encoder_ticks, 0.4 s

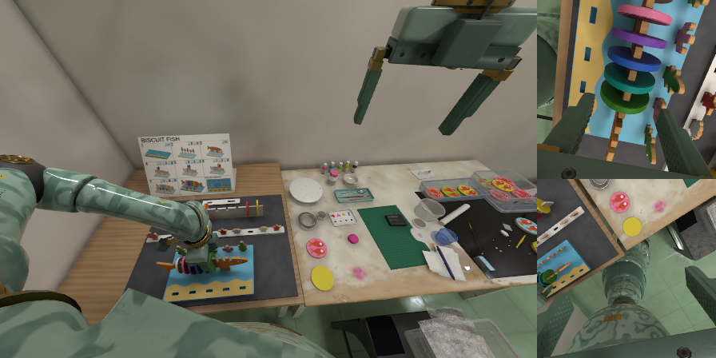R joints 132 26 -100 93 -95 120 -155, 397 -105 594, 0 0 -100, 0 -100 0, 110. L joints 73 62 -115 129 76 -77 29, 269 260 152, 0 0 -100, 94 34 0, 61. Torso joints 483. Base. Camera 104 22 722, 67 18 -71, 26 -96 0
3552,2347,914,3102,970,3416,279,110,2882,2748,735,3514,2911,1174,2380,61,483,0,0,2048

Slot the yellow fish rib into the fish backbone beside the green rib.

3553,2347,914,3102,970,3416,280,110,2925,2652,785,3375,3044,1167,2302,64,483,0,0,2048
